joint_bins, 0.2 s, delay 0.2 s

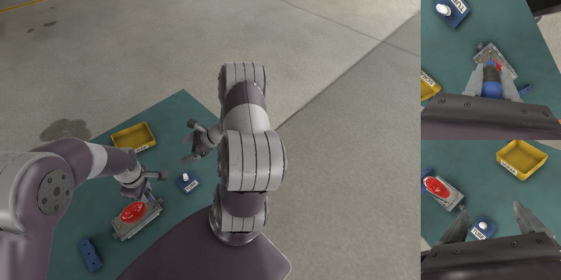R joints 41 7 66 93 81 48 17, 384 -257 179, 51 52 -68, 72 -69 1, 85. L joints -41 17 38 95 1 30 80, 330 -50 191, -1 0 -100, -64 77 0, 30. Torso joints 875. Base. Camera -4 -50 861, 43 -38 -82, -66 -75 0

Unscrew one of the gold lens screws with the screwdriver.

128 128 128 128 128 128 128 231 128 125 127 129 129 130 129 57 128 128 128 128
